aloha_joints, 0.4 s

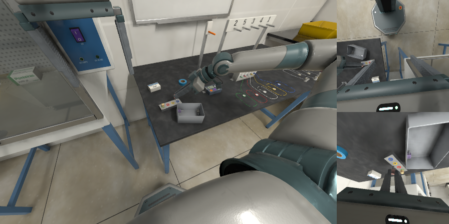R joints -47 107 40 130 90 -35 5, 536 -281 79, 43 50 -75, -75 66 1, 13. L joints 122 17 -79 102 125 -101 92, 442 3 322, 0 0 -100, 0 100 0, 128. Torso joints 578. Camera 125 -35 480, 60 -28 -75, -43 -90 0
[2.125, 0.293, -1.382, 1.788, 2.175, -1.764, 1.608, 1.00, -0.821, 1.860, 0.699, 2.275, 1.576, -0.614, 0.088, 0.10, 0.578]

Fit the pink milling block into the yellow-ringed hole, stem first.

[2.125, 0.293, -1.383, 1.789, 2.174, -1.764, 1.608, 1.00, -1.009, 1.775, 0.751, 2.181, 2.039, -0.412, -0.645, 0.00, 0.578]
